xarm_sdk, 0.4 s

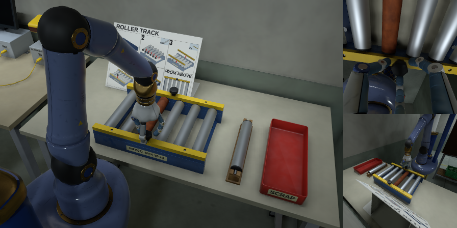R 344 -75 111, -1 1 -100, -36 -93 0, 45, tips 0 -30 146, 26 15 147, -27 16 146. Base. Camera -332 -387 841, 72 24 -65, 33 -94 2
arm.set_servo_cartesian([344.4, -75.4, 111.2, -179.9, 0.6, -21.3])
arm.set_gripper_position(270)
arm.move_thumb(0.0, -30.4, 146.2)
arm.move_index(26.2, 15.2, 146.7)
arm.move_middle(-26.9, 15.6, 146.4)
base.move(0.0, 0.0, 0.0)

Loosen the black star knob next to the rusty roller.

arm.set_servo_cartesian([344.7, -75.6, 110.9, -180.2, 0.4, -72.7])
arm.set_gripper_position(217)
arm.move_thumb(0.0, -26.4, 146.2)
arm.move_index(22.2, 12.2, 146.7)
arm.move_middle(-22.9, 13.6, 146.4)
base.move(0.1, 0.2, 0.0)
